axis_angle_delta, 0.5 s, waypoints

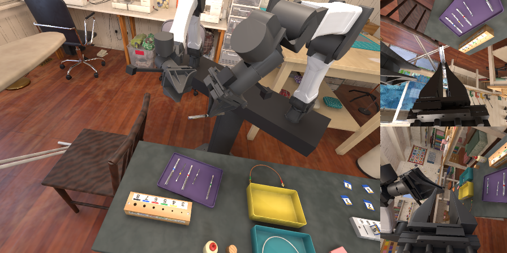R 537 48 257, 26 96 -6, 14 -10 -98, 28. L 511 153 248, 47 -40 -79, 37 90 -23, 7. Camera 821 329 547, -55 -43 -72, -69 72 9

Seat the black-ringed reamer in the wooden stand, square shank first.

right position: 2.0 8.1 -1.5; rotation: -0.96 0.09 0.26 1.2
left position: 0.0 0.0 0.0; rotation: 0.02 1.00 0.00 0.1; gripper: 0.0
